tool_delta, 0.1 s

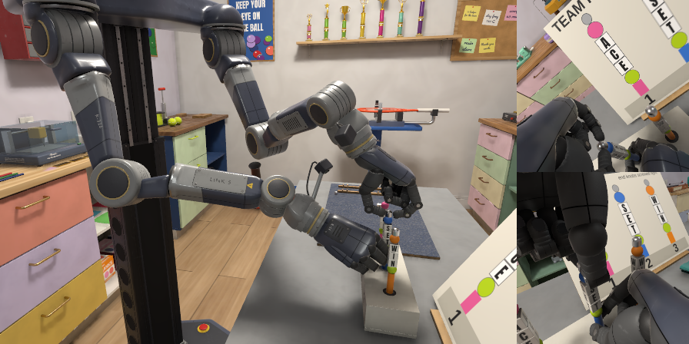R 235 335 564, 71 66 24, 42 -14 -90, 0, tips 16 36 124, 16 55 125, 6 45 63, -10 43 56, -22 41 51. L 237 258 570, 0 100 0, -97 0 25, 4, tips 18 -33 106, 19 -60 107, 7 -44 66, -9 -40 59, -22 -41 53. Base. Camera 412, 0 28 96, 100 2 0

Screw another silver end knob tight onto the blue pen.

R500499499500500500500t500515495i503482492m500500500r500500500l501499501 L500500500500500500502t501501500i499499500m500500502r500500502l500500502
